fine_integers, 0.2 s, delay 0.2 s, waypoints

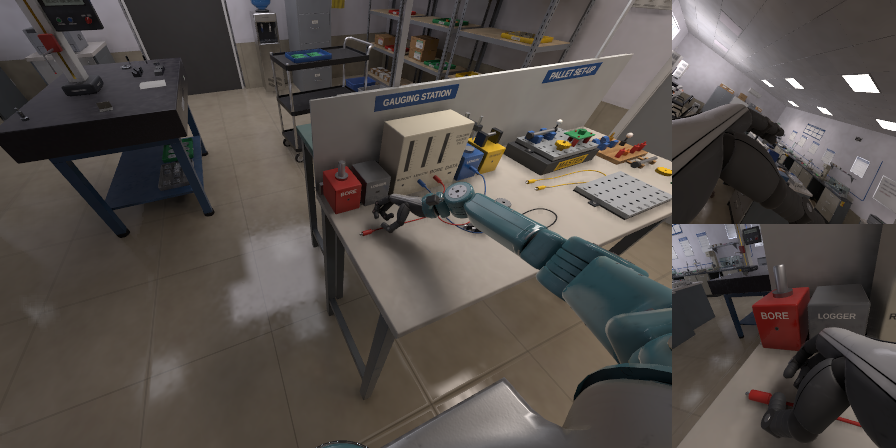R 566 -335 31, 0 75 -66, 100 -1 0, 13, tips 18 27 106, 17 67 108, 7 43 75. L 142 417 633, 99 12 -4, 10 -92 -37, 96, tips 15 12 123, 21 -106 124, 4 -106 125. Base. Head -22 45. Camera 134 -31 543, 66 -27 -71, -38 -93 0
56565,-33523,3112,-17232,-17073,-7782,1257,1767,2741,10612,1736,6686,10793,659,4311,7492,14227,41677,63324,-20328,2645,-19023,9600,1513,1195,12310,2122,-10563,12425,409,-10616,12531,0,0,0,-3882,7840

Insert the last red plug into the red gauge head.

56588,-30059,-257,-17614,-17325,-7493,412,1767,3241,10612,1861,5935,10801,562,4318,7584,14232,41679,63324,-20329,2646,-19023,9600,1512,1192,12311,2122,-10561,12426,409,-10614,12531,0,-22,-1,-3879,7840
